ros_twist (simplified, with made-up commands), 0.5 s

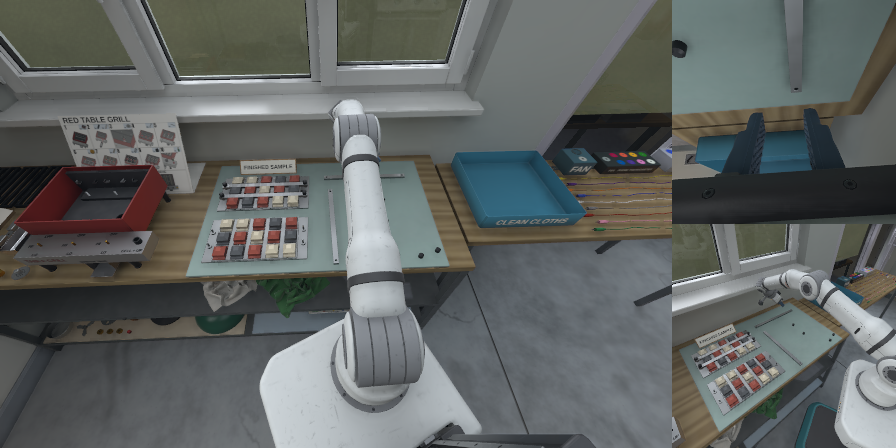R 674 -410 133, -27 -56 -78, 91 -42 -1, 32. Base. Head -27 52. Camera -9 116 793, 55 -28 -79, -46 -89 0

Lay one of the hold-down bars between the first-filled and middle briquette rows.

twist: {linear: {x: 0.009, y: -0.024, z: 0.001}, angular: {x: -0.03, y: 0.03, z: -0.01}}
gripper: {position: 0.032}
cmd_vel: {linear: {x: 0.000, y: 0.000}, angular: {z: 0.000}}
head: {pan: 0.00, tilt: 0.00}
